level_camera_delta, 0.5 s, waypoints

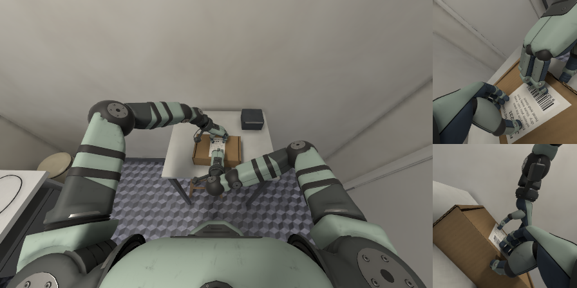R -1 613 330, 4 88 47, 8 -47 88, 26, tips 13 19 105, 17 59 105, 3 58 104, -10 59 102. L 10 599 420, 0 100 0, -100 0 -10, 42, tips 12 -12 105, 17 -65 105, 3 -70 106, -10 -66 102. Base. Head 0 56. Camera 687, 0 83 56, 100 0 0

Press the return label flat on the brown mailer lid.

R500501501500500500499t499501500i500501500m501501502r500500500 L496503459499500501499t500500500i500500500m501502500r500500500 B500500500
